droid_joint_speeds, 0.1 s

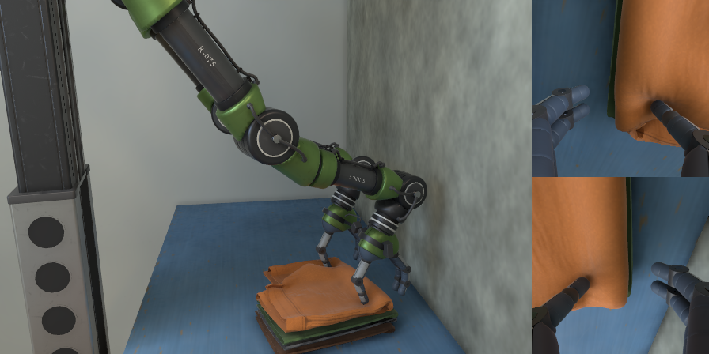R joints -9 29 42 0 -105 1, 559 -148 880, 10 1 -99, 99 14 10, 70, tips 0 -44 146, 12 43 147, -12 43 147. L joints -19 31 40 15 -101 26, 539 39 880, 10 1 -99, -99 -14 -10, 70, tips 0 44 146, 12 -43 147, -12 -43 147. Torso joints 823. Base. Camera 101 -1098 1408, 20 95 -24, 98 -22 -3

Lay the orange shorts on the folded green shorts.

[-0.01, -0.21, 0.48, -0.01, -0.12, 0.02, 0.40, 0.000, -0.009, 0.000, 0.000, 0.000, 0.000, 0.000, 0.000, 0.000, -0.02, -0.22, 0.49, -0.02, -0.12, 0.07, 0.41, 0.000, 0.000, 0.000, 0.000, 0.000, 0.000, 0.000, 0.000, 0.000, 0.000, 0.000, 0.000, 0.00]
